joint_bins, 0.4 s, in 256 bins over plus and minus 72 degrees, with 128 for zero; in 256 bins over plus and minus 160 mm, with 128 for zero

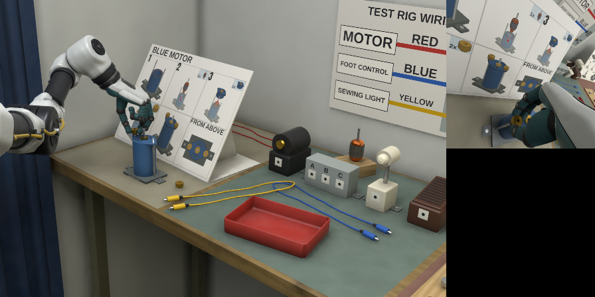R joints 65 -6 42 -39 -94 71, 671 -270 979, 0 0 -100, 30 -96 0, 12, tips 16 32 125, 24 59 126, 6 59 125, -10 40 62, -21 39 56. Torso joints 329. Base. Camera -661 -599 1477, 92 7 -38, 8 -100 2

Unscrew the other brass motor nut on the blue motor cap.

111 135 169 161 140 57 0 128 128 128 128 128 128 128 128 128 128 129 126 128 128 127 128 128 128 128
